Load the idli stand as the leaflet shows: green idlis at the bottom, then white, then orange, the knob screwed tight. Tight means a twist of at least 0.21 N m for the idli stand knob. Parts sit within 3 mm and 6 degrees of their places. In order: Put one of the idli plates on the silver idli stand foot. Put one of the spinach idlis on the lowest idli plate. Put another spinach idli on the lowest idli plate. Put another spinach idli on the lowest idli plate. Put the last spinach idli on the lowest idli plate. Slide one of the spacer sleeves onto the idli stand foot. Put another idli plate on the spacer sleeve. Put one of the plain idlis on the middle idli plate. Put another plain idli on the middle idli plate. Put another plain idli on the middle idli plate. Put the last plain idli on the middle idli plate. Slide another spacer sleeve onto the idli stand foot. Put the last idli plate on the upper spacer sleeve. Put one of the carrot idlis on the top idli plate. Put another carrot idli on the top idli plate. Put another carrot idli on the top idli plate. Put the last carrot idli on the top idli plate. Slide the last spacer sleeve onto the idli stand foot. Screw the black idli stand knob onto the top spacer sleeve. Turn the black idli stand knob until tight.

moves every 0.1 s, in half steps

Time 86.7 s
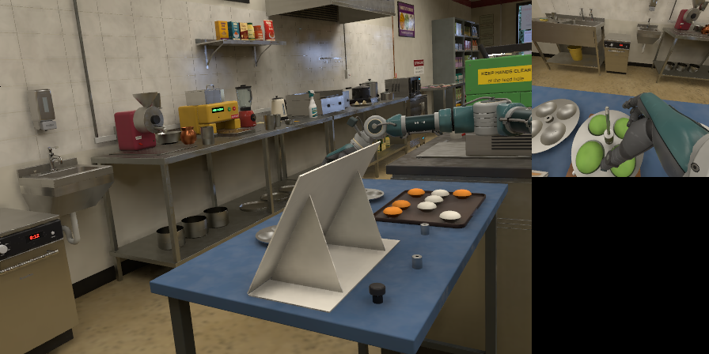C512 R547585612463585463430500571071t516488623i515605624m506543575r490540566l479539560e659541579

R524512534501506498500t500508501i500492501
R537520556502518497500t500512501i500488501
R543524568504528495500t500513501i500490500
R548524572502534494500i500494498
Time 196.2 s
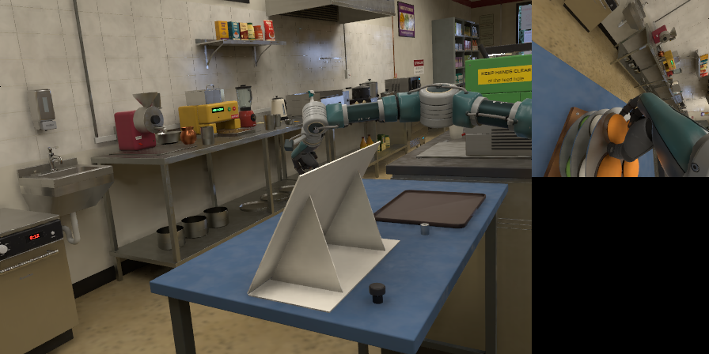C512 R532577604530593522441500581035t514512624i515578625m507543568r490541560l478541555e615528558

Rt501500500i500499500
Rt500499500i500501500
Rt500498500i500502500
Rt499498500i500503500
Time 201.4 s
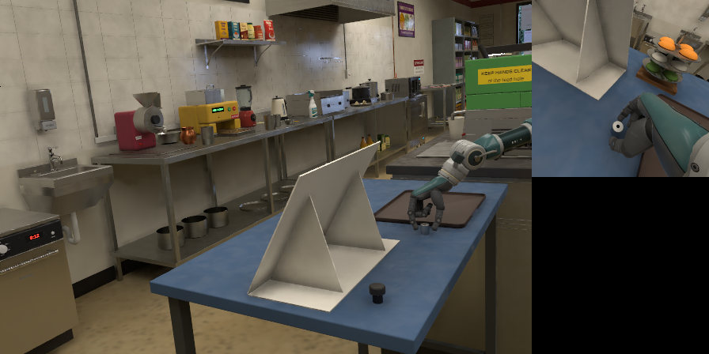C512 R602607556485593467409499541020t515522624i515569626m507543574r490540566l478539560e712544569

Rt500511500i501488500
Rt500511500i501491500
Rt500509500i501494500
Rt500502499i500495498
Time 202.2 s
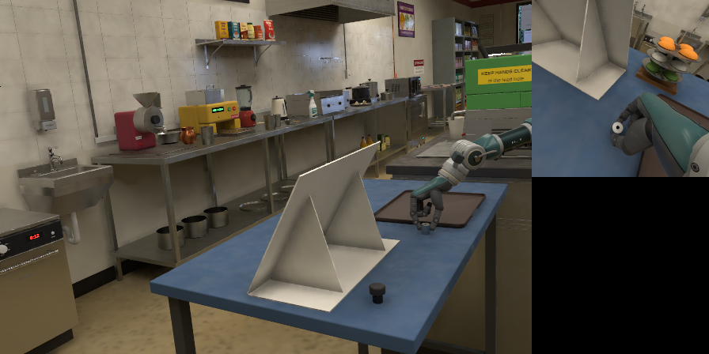C512 R602607556485593467409500541008t515528624i516559625m507543571r490540563l479540557e712544569

R500470497i501490497m500500497r500500497l501500498
R501460496t501511497m500500497r500500497l500500498
R501458496
R501472496t502511497m500500497r500501497l500500498
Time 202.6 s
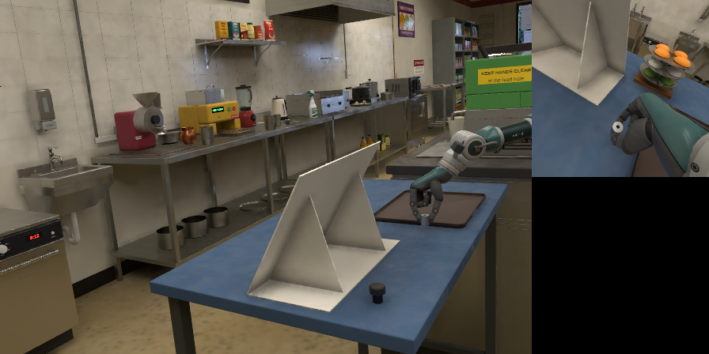C512 R602601556485593467409499541008t515530624i515560625m507544568r490540561l479540555e713543568

hold
Rm500500497r500501497l500501498
hold
R497496500m500501498r500501498l500501498
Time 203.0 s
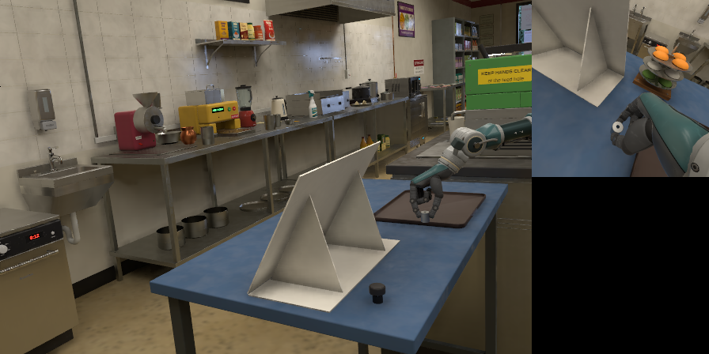C512 R602598556485593467409499541008t515530624i515560625m507544564r490541557l478541552e713543568

R485488509
R473476522
R455464539500506500500r499502499l500501500
R441454551500514500500
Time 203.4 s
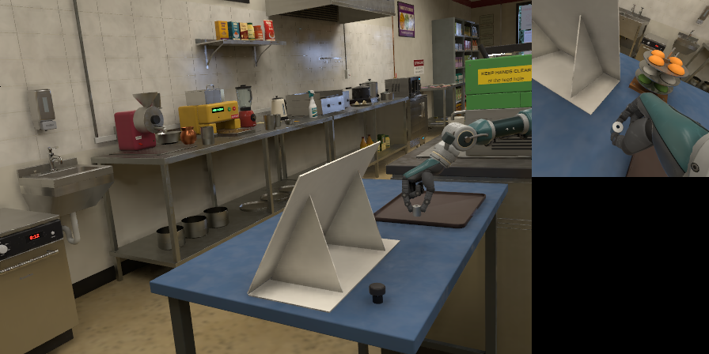C512 R596594561484593467410500543008t515530624i515560625m507545563r490542556l478542551e708543570

R435448556500518500500
R432446559502520501500
R432444559502524501500
R432444559502526501500e437466517
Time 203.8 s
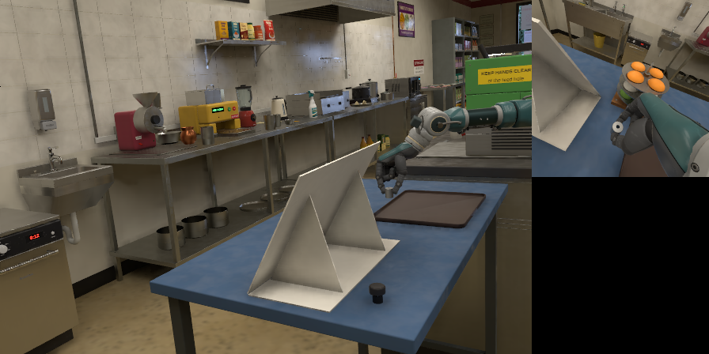C512 R581583574479593470417500556008t515530624i515560625m507545563r489543556l478542551e695540576

R432444559502526501500e433462514
R432442562502524501500e429466511
R432446562500524500500
R431444560502524501500
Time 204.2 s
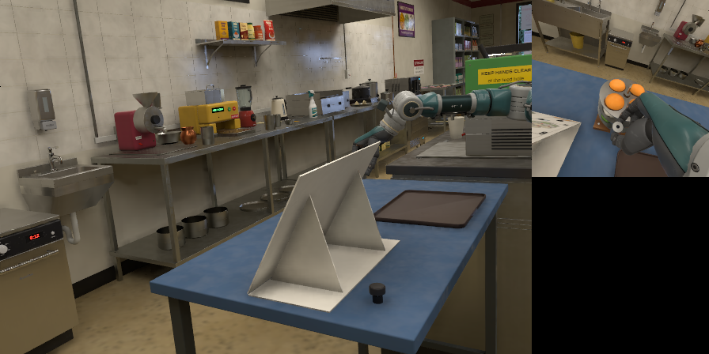C512 R566571589474593474429500570008t515530624i515560625m507545563r489543556l478542551e679532579

R432444559502522501500
R433446557503520500500
R436454554502516501500
R442466549502510501500
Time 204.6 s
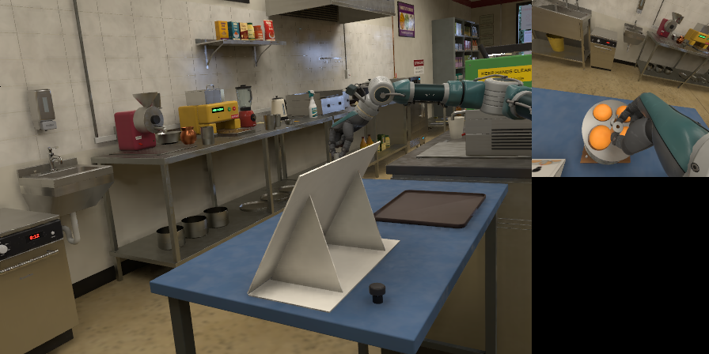C512 R551560602470593478440500580008t515530624i515560625m507545563r489543556l478542551e662527578

R460494535
R478514519
R492514507
hold
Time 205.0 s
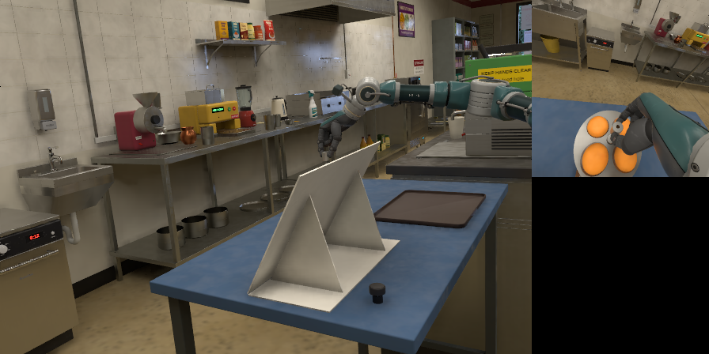C512 R544560608470593479441499581008t515530624i515560625m507545563r489543556l478542551e654527577

hold
hold
R501504496
R501508496
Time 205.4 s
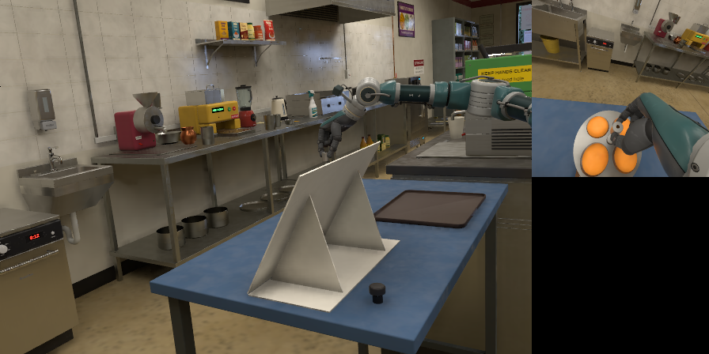C512 R544560608470593479441499581008t515530624i515560625m507545563r489543556l478542551e654528577

R502510497
R502510497
R501508496
R501506496
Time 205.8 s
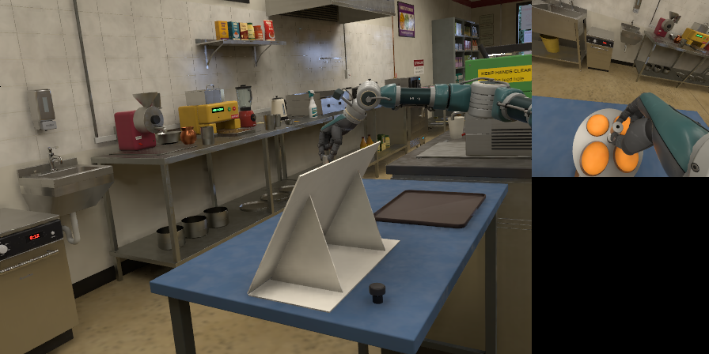C512 R545563608470593479441499581008t515530624i515560625m507545563r489543556l478542551e655529577

hold
R500500497
hold
R501498496
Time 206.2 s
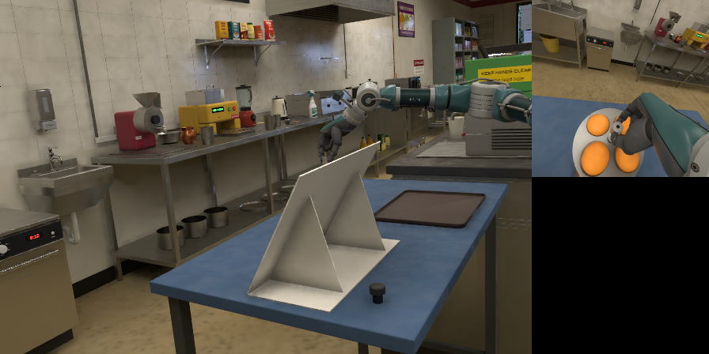C512 R544564608470593479441499581008t515530624i515560625m507545563r489543556l478542551e655529577

hold
R502504497
R501512498
R500516497e498498499
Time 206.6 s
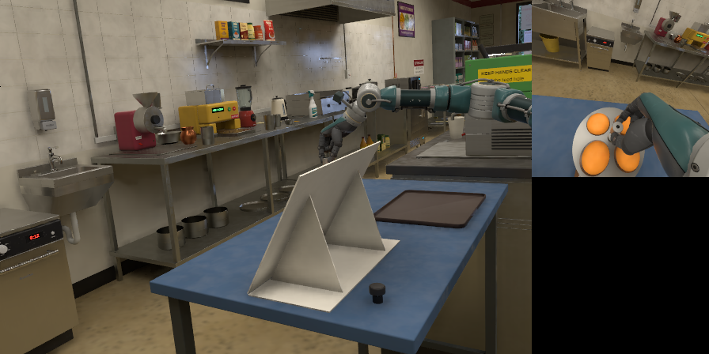C512 R545565608470593479441499581008t515530624i515560625m507545563r489543556l478542551e655529577

R501514496
hold
hold
hold
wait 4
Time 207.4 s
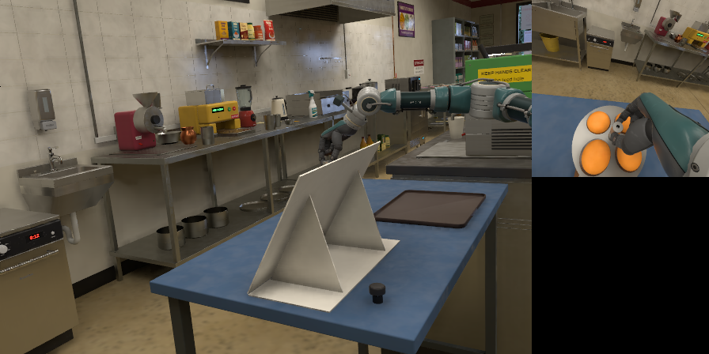C512 R545567608470593479441499581008t515530624i515560625m507545563r489543556l478542551e655529577

R501510496
R501524496
R501526498
R501516498
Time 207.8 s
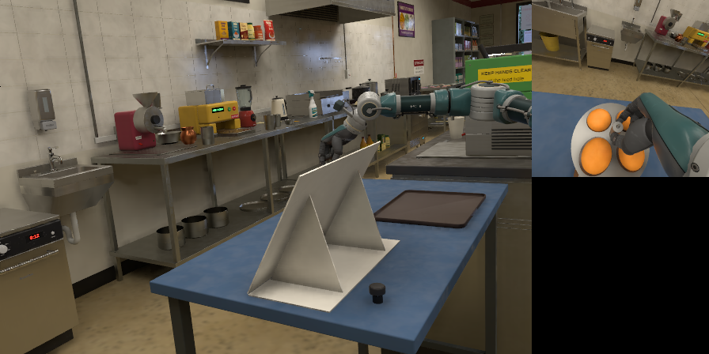C512 R544571608470593479441499581008t515530624i515560625m507545563r489543556l478542551e655530578

R501508496
hold
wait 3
Rt501505499i501494499
R501496496t499500500i500499500
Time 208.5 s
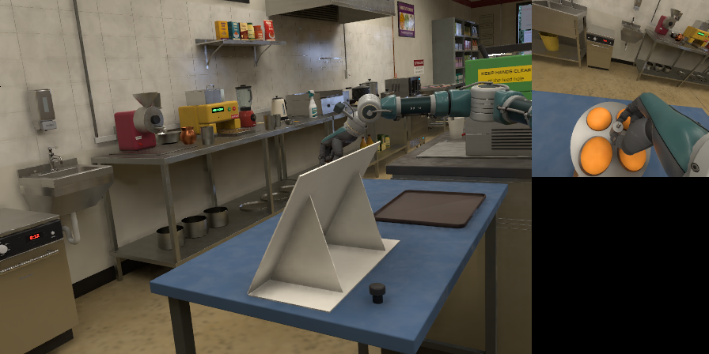C512 R545573608470593479441499581009t515529624i515561626m507545563r489543556l478542551e655531578

Rt500499500i500501500
R500492497t500498500i500501500
R501474498t501498500i500502500
R501458496t501498500i500503500
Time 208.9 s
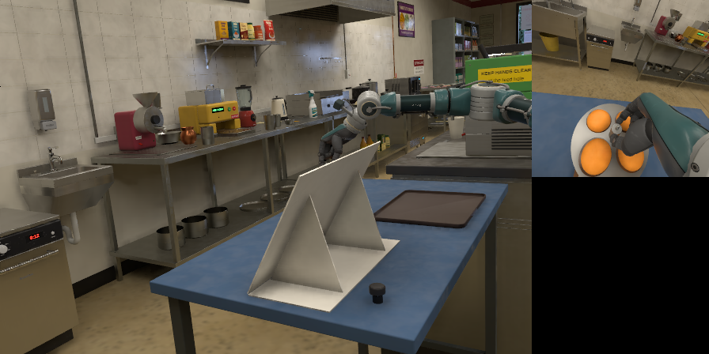C512 R544570608470593479441499581012t515527624i515563626m507545563r489543556l478542551e655530577

R502464494t500494500i499508499m500500502r500498504l501498502
R501478496t500496500m500499507l500499503
Rt500498500i500505500m499500505r500498507l501498505
Rm499500506r500500504l500499503
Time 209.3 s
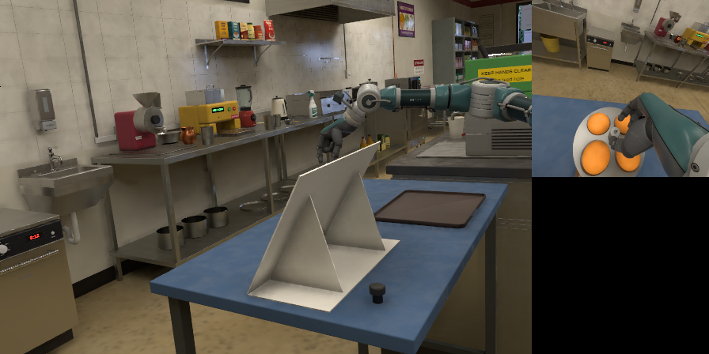C512 R545565607470593479441499581020t515523624i515571625m506544569r490541562l478540555e655528577

Rm500500505r500500504
R501498496m500499504l500500502
Rm500500501
Rt500496501i500505501m500500504r500499501
Rt500486502i502516502m499505522r500499501
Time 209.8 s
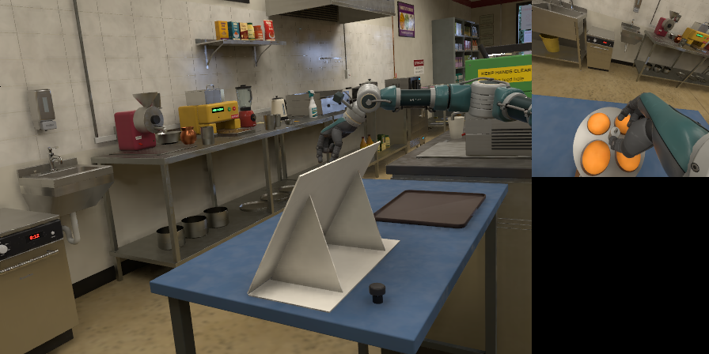C512 R545565607470593479441499581020t515523624i515571626m506543573r490541564l478540558e655528577

Rt500474501i505527500m498526544l501500501
Rt500471498i506524498m499548545r500500501
Rt500480497i506517497m500555527
Ri504509498m502533507l500499501
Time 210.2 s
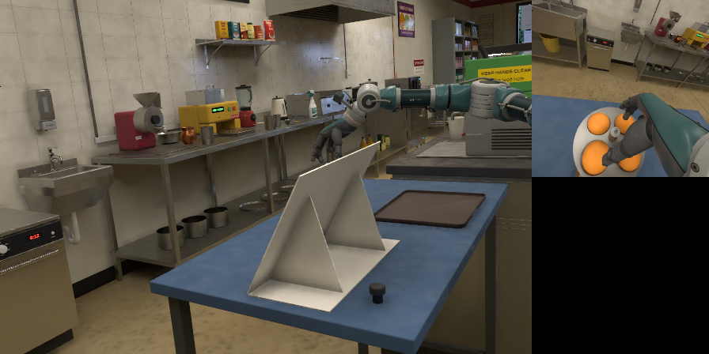C512 R545565607470593479441499581089t515491624i522602625m505588626r490540566l479540559e655528577

Rm502518500
Rm501507499
Rt500499500
R501494496t500507501i500497501m500498500
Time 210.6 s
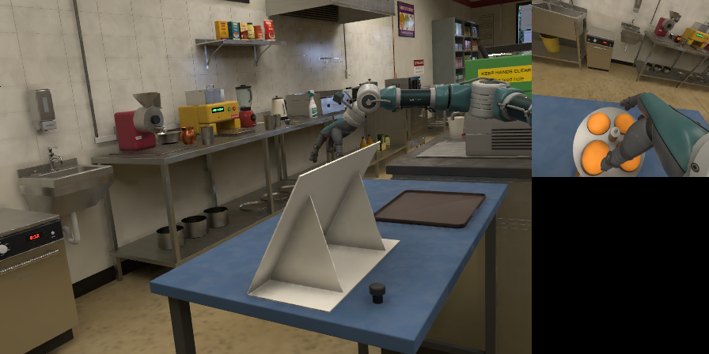C512 R545565607470593479441499581096t515488623i524605624m506606625r490540566l478539559e655528577

R501472496t500513501i500491501m500491500
R502446491t500514501i500488501m500488500
R501422478503498500500i500490500m500489500
R502410461503494500500i500491499m500488500
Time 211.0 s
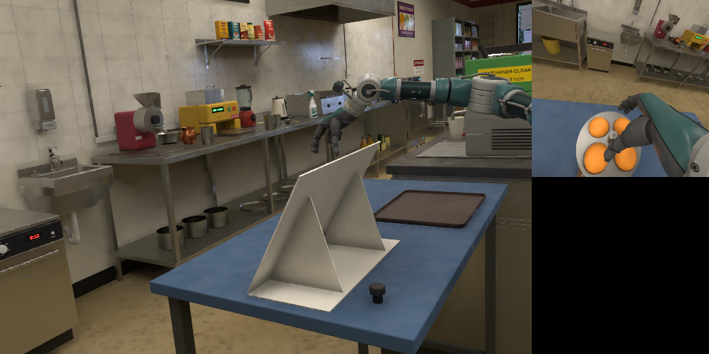C512 R545555606470593480441499580076t515502626i524593626m506594625r490540566l478539559e655524576

R503416437504490498500i500490499m500488500
R503432417505488496500t500502498i500489500m500488500
R501452400505484496500t500508499i500489500m500489500
R503472391505484496500t500511500i500495500m500495500
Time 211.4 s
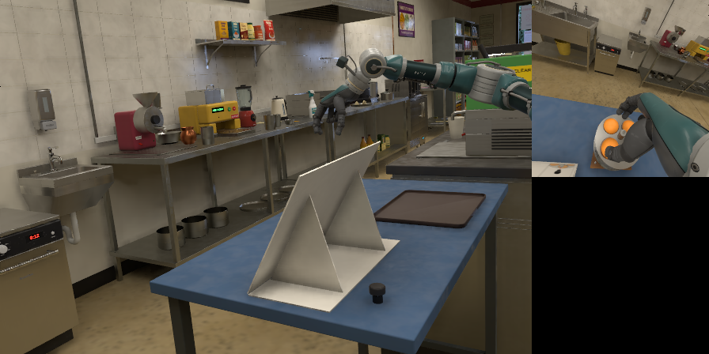C512 R545540589473594480434497575057t515507624i523579625m506579626r490540566l478539559e655518575

R504488387505482496500t500511500i500496500m500497500
R502492386505482496500t500504500i500497500m500497499e499482494
R502496386505480496500i500498500m500499500e495482494
R503494384505480496500e489482491
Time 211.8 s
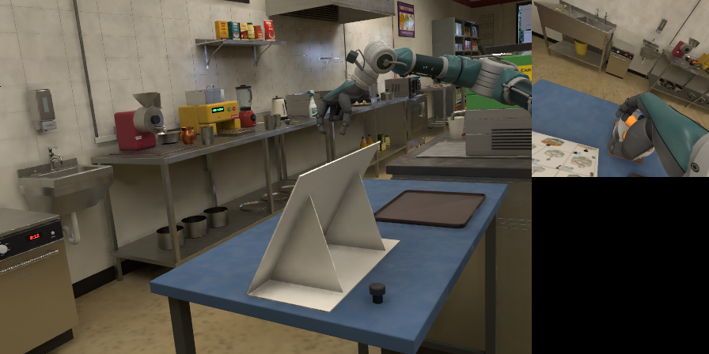C512 R546539568477596481425495566045t515516624i523575625m506575625r490540566l478539559e655514573

R504496387505480496500t500507500i500497500m500497500r500500499l501500499e483482489
R504494387507478498500t500502500i500501500m501500500r500500501l501500500
R504494387508478496500t500504500i500499500m500499500r501500500
R503494384506478495500t500499500i500502500m500502500r500500501
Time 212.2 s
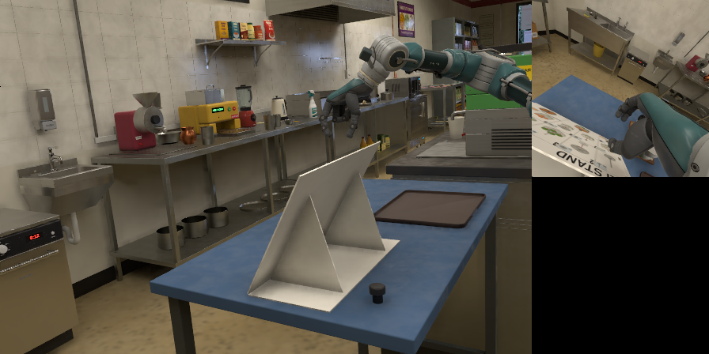C512 R547538541483597484415494552041t515519624i523574625m507574625r490540566l479539559e650509571

R503494384505478496500
R502496386507478498500m500501500
R504496387508478496500e459470468
R504496387506478495500e455468463
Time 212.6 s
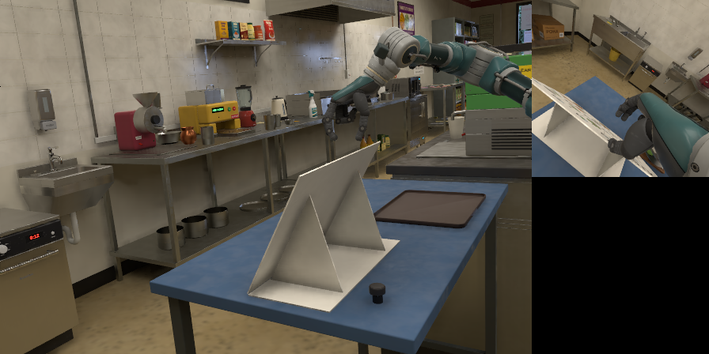C512 R547537517488598487407494537043t515518624i523575625m506575625r490540566l479539559e641503565

R503494384506478495500
R503496384507478498500
R502496386507480498500
R504502390507480498500
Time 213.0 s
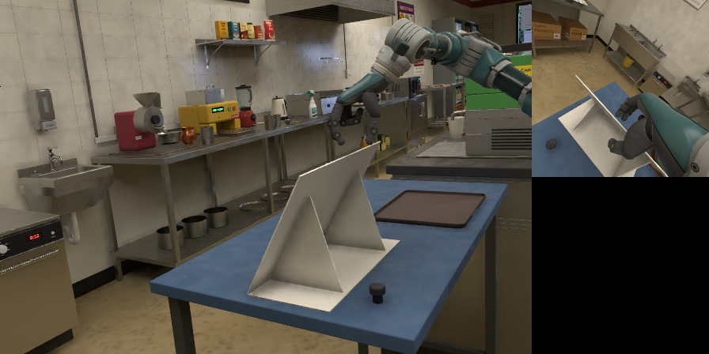C512 R548536492493599491402495521043t515518624i523575625m506575625r490540566l479539559e630497555

R505524395505480496500
R505552405505480496500e450498457
R502578426505480496500
R501594443507482498500
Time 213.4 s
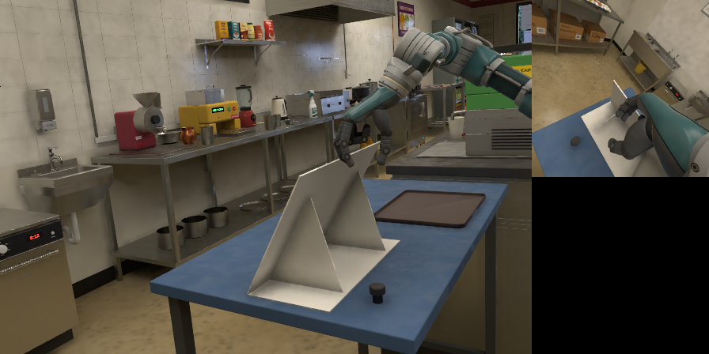C512 R549544474496600494400497508043t515518624i523575625m506575625r490540566l479539559e619496545

R502602458507484498500
R502606468504484498500
R503608477504486498500
R502608484504488498500
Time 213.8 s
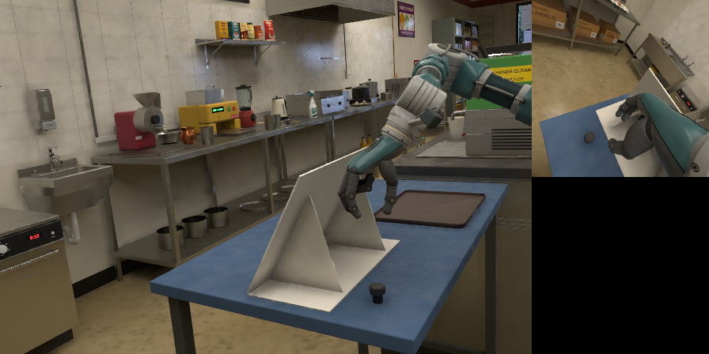C512 R549570466499600499400499494043t515518624i523575625m506575625r490540566l479539559e609506542

R501604488503492500500e469548491
R502600491e472548494
R502592494500498500500
R501578496500498500500
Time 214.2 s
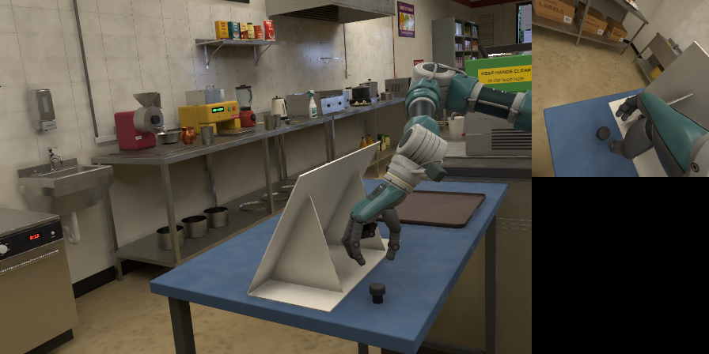C512 R549589464500600500400500490043t515518624i523575625m506575625r490540566l479539559e603516541

R500546497
hold
R502500497
hold
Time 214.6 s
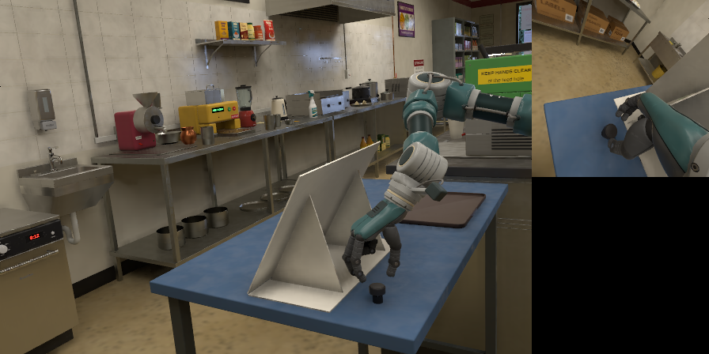C512 R549597464500600500401500490043t515518624i523575625m506575625r490540566l479539559e601520540

R501502498
R500518500
R500534500
R501536498
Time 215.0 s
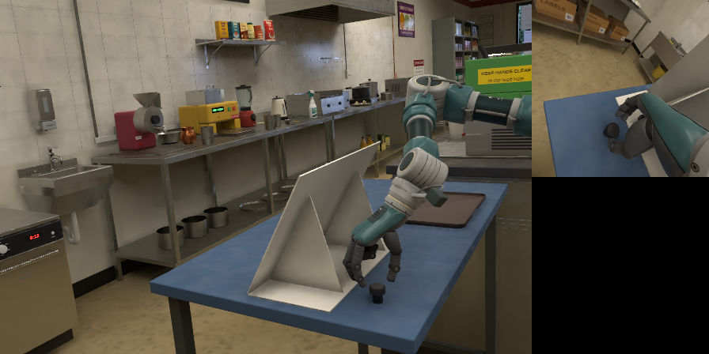C512 R549601464500600500401500490043t515518624i523575625m506575625r490540566l479539559e601523540

R501530498
R501518498
hold
hold
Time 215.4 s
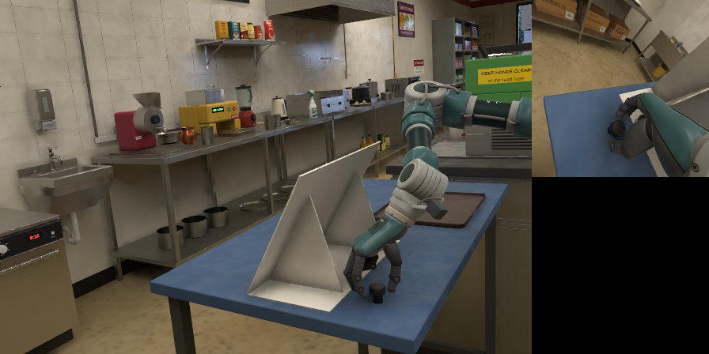C512 R549606464500600500401500490043t515518624i523575625m506575625r490540566l479539559e600526540

hold
hold
hold
R500500500
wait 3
Rt500506500i500495500m500494500
Rt500511500i500489500m500489500
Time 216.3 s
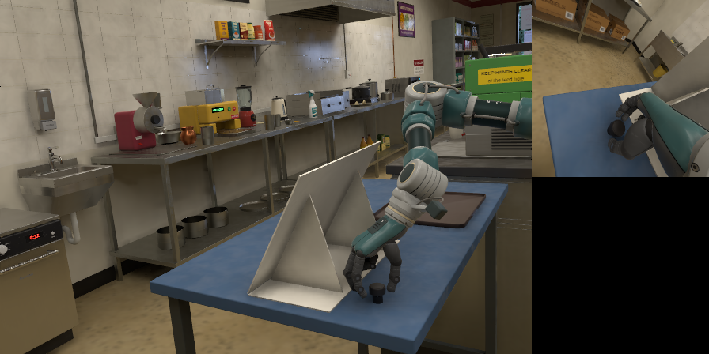C512 R549606464500600500401500490040t515519624i523574625m506574625r490540566l479539559e600526540

Rt500512500i500488500m500488500
Rt500511500i500489500m500490500
Rt500502499i500500499m500500499r500500499
Rt501508497i499499498m500499497r500500497l500501498
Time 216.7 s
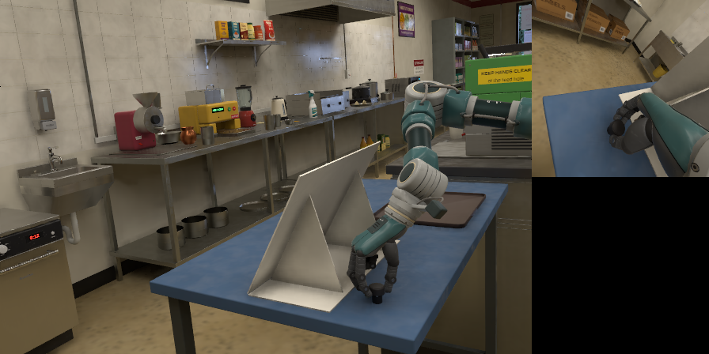C512 R549605464500600500401500490026t515525625i524565626m507565627r490540566l479539559e600526540

Rt502514495i499497498m499496497l501500497
Ri499495499r500500497l501500497
R501490498i499492498m500493498r500500497l501500498
R502474497m500492498r500500497l500500498
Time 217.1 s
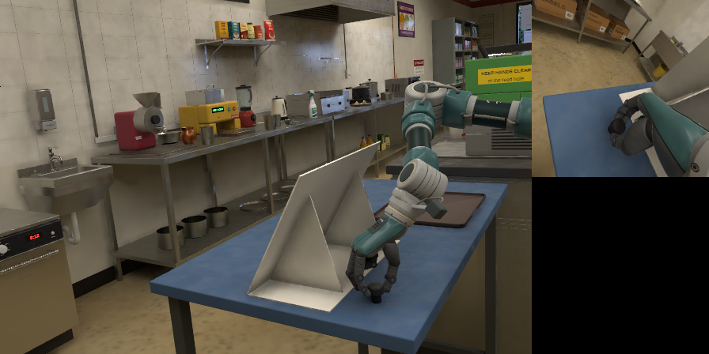C512 R549605464500600500401500490025t516528624i524568625m506567625r490540562l479539556e600525540

R501460498r500500497l500500498
R501452498t501512497r500500497l500500498
R501460498
R502480497t500513497m500494498r500501497l500501498
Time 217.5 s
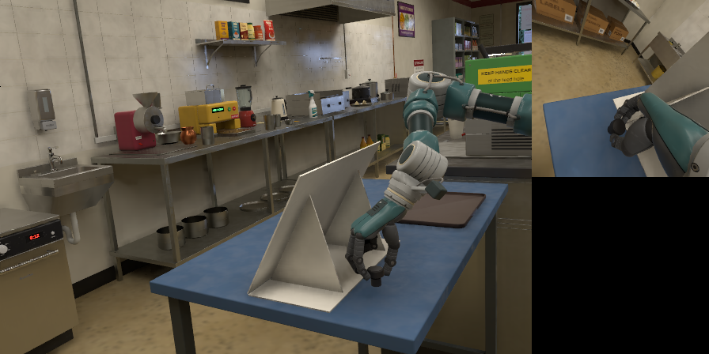C512 R549596464500600500401500490025t516527624i524567625m506566625r490540559l479539554e602520541

hold
hold
Rt501513497r500501499l500501499
R501500498
R501498498
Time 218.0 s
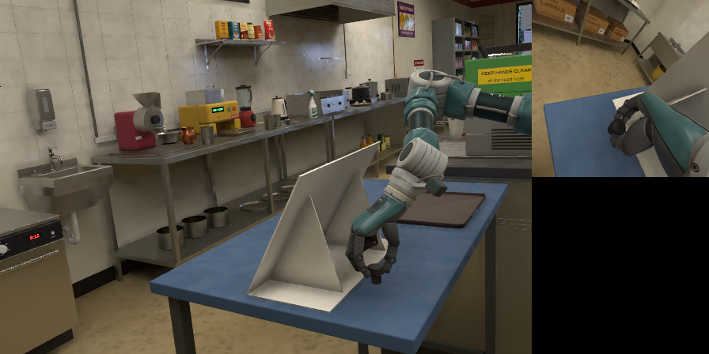C512 R549595464500600500401500490025t515527624i524567625m506566625r490541557l478541551e602519541

R501490498r499501499l500501499e501486498
R501478498e500474497
R501466498e498466499
R501456498e500458500
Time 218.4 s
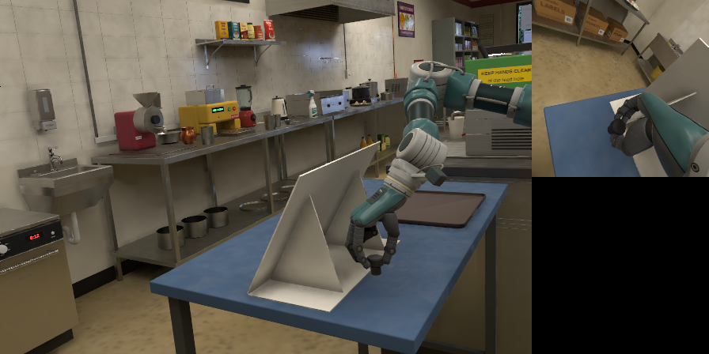C512 R549590464500600500401500490025t515527624i524567625m506566625r490542556l478542551e602514541

R501448498e502454501
R501444498e503452500
R501454498e500456500
R500458497e500458500
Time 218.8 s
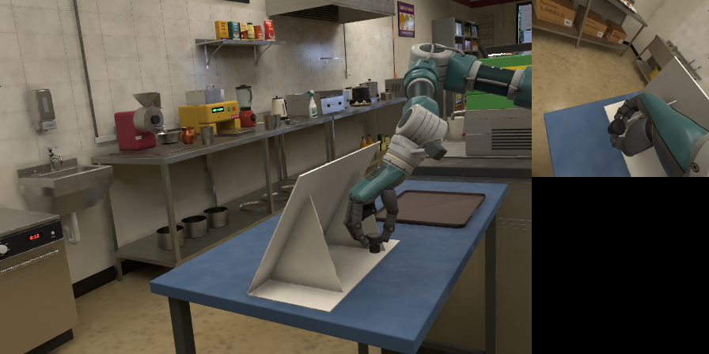C512 R549579464500600500401500490025t515527624i524567625m506566625r490542556l478542551e603504541

R500458497e500460500
R501460498e500462500
R501460498e500462500
R501462498e500464500
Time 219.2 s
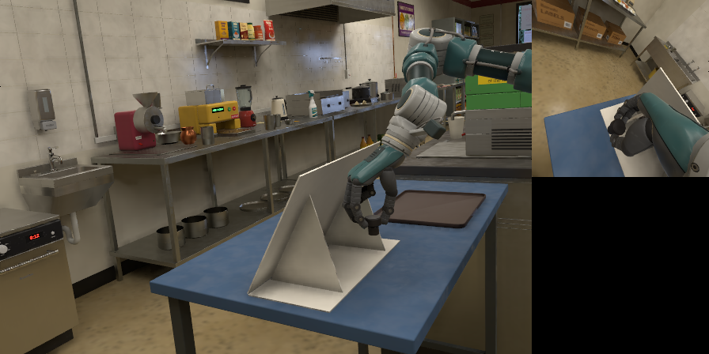C512 R549570464500600500401500490025t515527624i524567625m506566625r490542556l478542551e603495541

R502462497e500464500
R502466497e499466502
R501460498e499462502
R501456498e500458500
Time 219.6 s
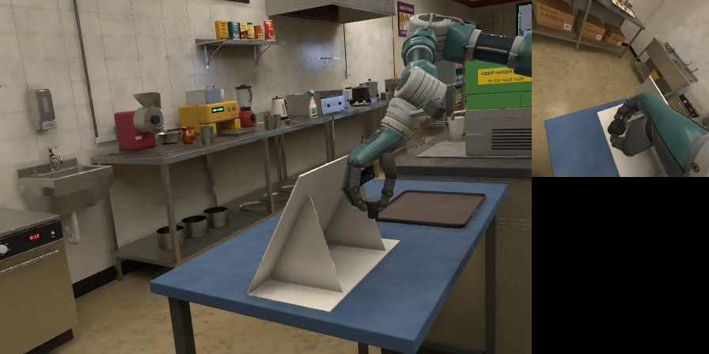C512 R549561464500600500401500490025t515527624i524567625m506566625r490542556l478542551e602486541

R501456498e500458500
R502456497e500458500
R501458498e500460500
R500462497e498462499
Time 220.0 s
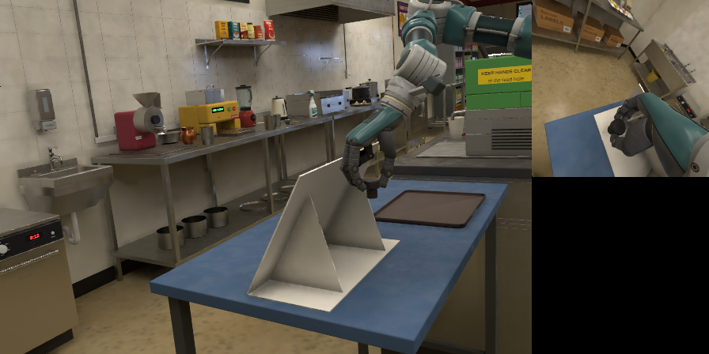C512 R549552464500600500401500490025t515527624i524567625m506566625r490542556l478542551e603477541

R500472497e496468499
R501482498e497480500
R501492498
hold
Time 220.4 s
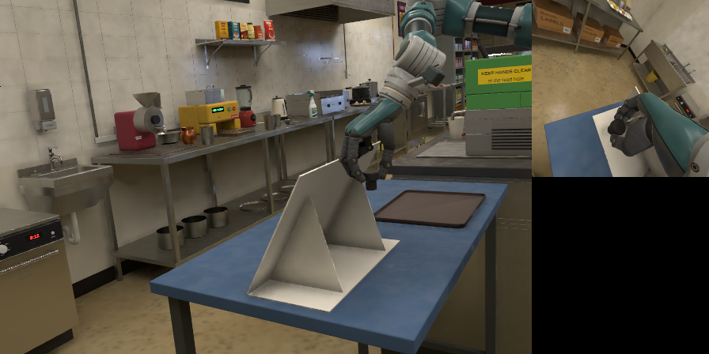C512 R549549464500600500401500490025t515527624i524567625m506566625r490542556l478542551e602472541

hold
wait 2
B500500501
B502500509
B507499522
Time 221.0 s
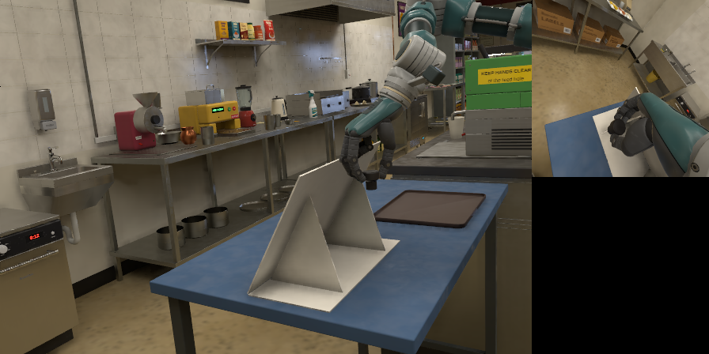C512 R549549463500600500401500489025t515527624i524567625m506566625r490542556l478542551e601472540

R500500497 B511499537
B515498550
B518498561
B520498568
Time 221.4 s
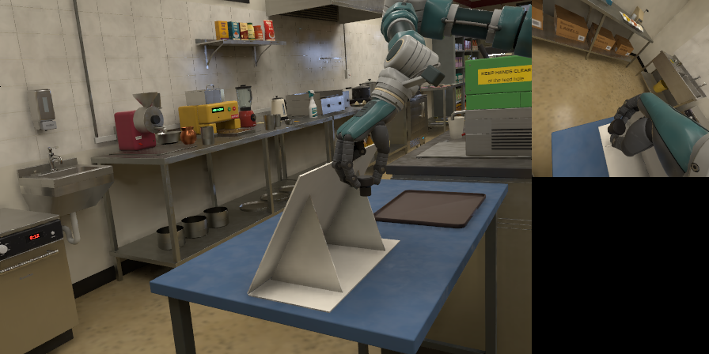C512 R543549452500600499403500475025t515527624i524567625m506566625r490542556l478542551e585472535

B521499572
B521498573
B521498570
B519498565
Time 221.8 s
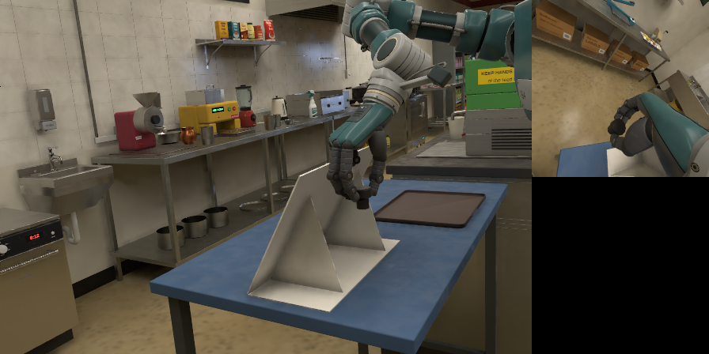C512 R539549432500600500411500454025t515527624i524567625m506566625r490542556l478542551e561472522

B517499556
B513499546
B509499533
B505499518
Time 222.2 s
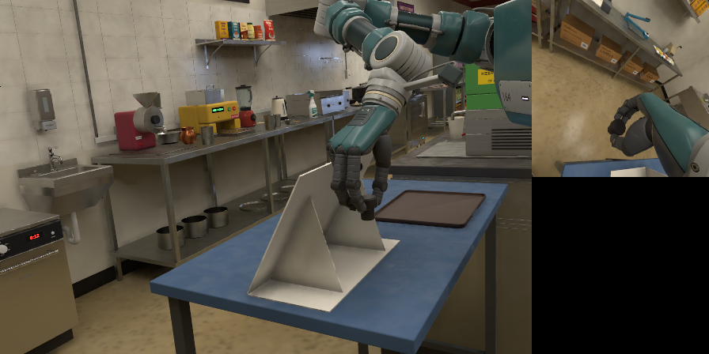C512 R538549418500600500419500442025t515527624i524567625m506566625r490542556l478542551e547472511

hold
hold
hold
hold
